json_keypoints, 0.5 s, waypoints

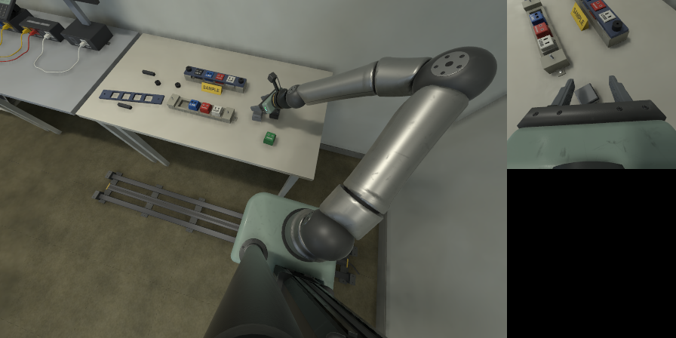R 526 307 78, 28 69 -66, 93 -38 0, 66. Base. Camera -14 166 687, 35 11 -93, 29 -96 0
{"arm": {"points": [491.7, 223.5, 157.6, 486.1, 323.1, 78.3, 565.6, 290.5, 78.4]}, "base": [0.0, 0.0, 0.000]}

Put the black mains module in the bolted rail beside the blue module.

{"arm": {"points": [547.9, 125.0, 152.9, 503.2, 214.7, 74.3, 589.0, 216.7, 74.6]}, "base": [0.0, 0.1, 0.000]}
